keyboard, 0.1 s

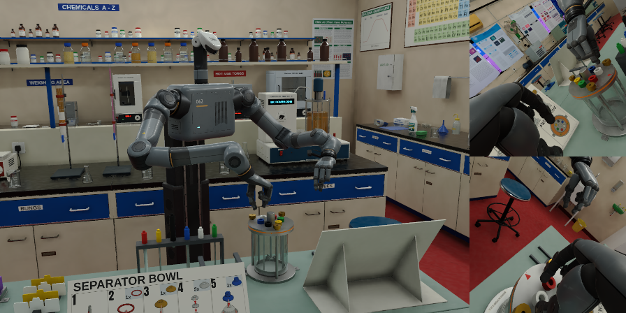R 86 481 1468, 0 100 0, 93 0 36, 13, tips 14 26 123, 25 66 124, 6 44 68, -13 42 59. L 332 449 1590, -12 94 -32, 33 35 88, 19, tips 16 -22 123, 26 -71 125, 6 -44 74, -13 -41 66. Base. Camera 730, 0 20 98, 100 2 0

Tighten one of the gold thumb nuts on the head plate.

R> d14 r1 w3 e4 z4 thumb 1 -1 0 index 0 1 0 middle 0 0 1 ring 0 -1 1
